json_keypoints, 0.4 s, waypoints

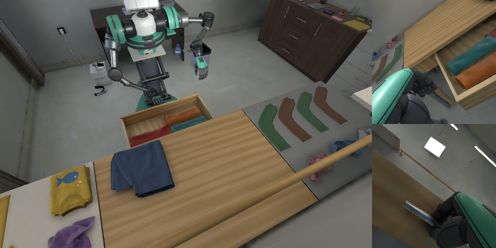R 487 -56 710, 91 1 -42, 42 0 91, 0, tips 14 43 122, 21 49 122, 5 49 121, -12 52 120, -27 53 108. L 462 257 907, 7 -10 -99, -100 0 -7, 56, tips 15 -11 124, 21 -82 126, 4 -82 125, -12 -82 122, -28 -85 109. Base. Camera 1413 -286 1738, -55 26 -80, 41 91 1
{"right": {"points": [378.5, -57.4, 761.2, 482.9, -55.8, 701.3, 491.4, -55.8, 719.4], "thumb": [13.9, 43.0, 121.8], "index": [20.8, 49.3, 122.4], "middle": [4.8, 49.0, 121.4], "ring": [-12.0, 52.3, 120.0], "little": [-27.1, 53.1, 108.4]}, "left": {"points": [454.0, 268.6, 1026.0, 424.2, 257.0, 904.3, 500.4, 257.1, 909.5], "thumb": [14.7, -10.9, 124.1], "index": [20.7, -82.4, 125.6], "middle": [3.6, -82.1, 124.8], "ring": [-12.3, -82.4, 121.8], "little": [-27.8, -84.5, 109.1]}, "base": [0.0, 0.0, 0.000]}

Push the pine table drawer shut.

{"right": {"points": [387.6, -56.7, 766.6, 491.7, -54.6, 706.0, 500.3, -54.7, 724.1], "thumb": [19.3, 70.5, 107.3], "index": [20.1, 39.7, 117.2], "middle": [4.9, 47.9, 120.8], "ring": [-12.0, 51.2, 120.0], "little": [-27.5, 52.5, 108.4]}, "left": {"points": [456.0, 269.2, 1025.8, 424.4, 256.9, 904.5, 500.8, 257.0, 908.7], "thumb": [14.9, -10.1, 124.0], "index": [20.7, -81.5, 126.0], "middle": [4.0, -82.9, 125.3], "ring": [-12.6, -83.1, 122.3], "little": [-27.8, -84.7, 109.1]}, "base": [2.4, 0.0, 0.000]}
